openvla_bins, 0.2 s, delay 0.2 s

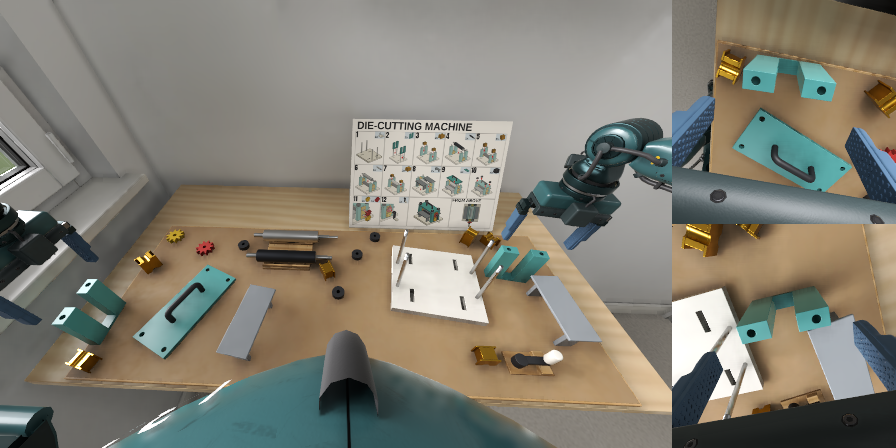R 416 28 514, -1 71 71, 98 15 -14, 110. L -468 103 427, -1 72 70, 7 -69 72, 110. Base. Camera 539, 0 -71 -71

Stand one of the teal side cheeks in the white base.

128 128 128 128 128 128 255 127 128 128 127 128 129 255 128 128 128
